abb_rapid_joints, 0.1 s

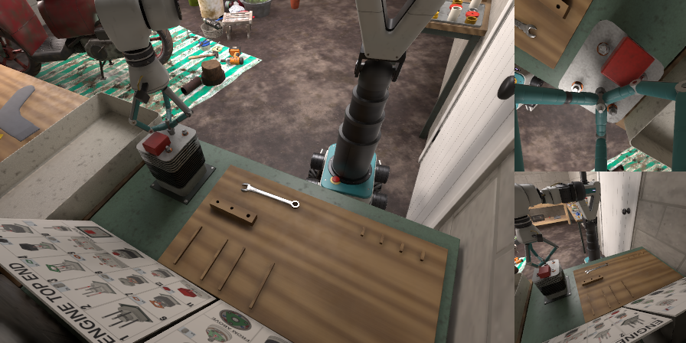R joints 86 83 -76 113 91 -96 126, 476 -491 168, 0 0 -100, -9 -100 0, 6, tips 0 -9 166, 9 5 167, -7 6 167. Torso joints 318. Base. Camera 905 -74 662, -57 -25 -78, -32 94 -7
MoveAbsJ [85.8,82.5,-76.0,113.3,91.3,-96.3,125.6], vmax, fine, tool0;
g_MoveTo 5.7;
Set_thumb [0.0,-8.6,166.3];
Set_index [9.0,4.7,166.8];
Set_middle [-7.0,5.5,166.8];
Set_torso [318.2];
Set_base [0.0,0.0,0.0];

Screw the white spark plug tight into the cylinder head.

MoveAbsJ [89.7,82.5,-79.9,113.2,91.7,-95.9,149.9], vmax, fine, tool0;
g_MoveTo 0.0;
Set_thumb [0.0,4.7,157.7];
Set_index [-7.7,-4.0,155.7];
Set_middle [8.0,-5.0,156.1];
Set_base [0.1,-0.1,0.0];
